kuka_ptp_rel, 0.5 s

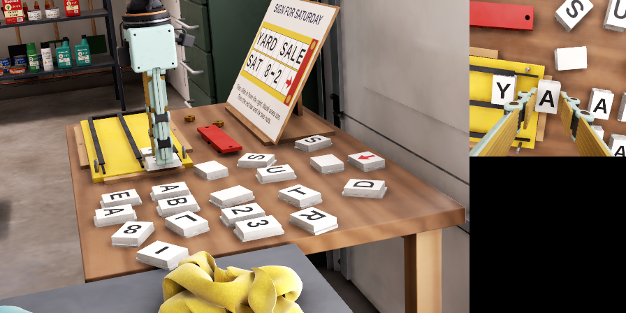R joints -1 43 111 -1 27 1, 751 7 55, -1 0 -100, 0 -100 0, 44. Torso joints 69. Camera 587 -1341 456, 21 93 -30, 96 -25 -9

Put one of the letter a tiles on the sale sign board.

PTP_REL {A1 -0.10, A2 0.42, A3 -0.11, A4 0.00, A5 -0.31, A6 0.10}
GRIP(33.8)
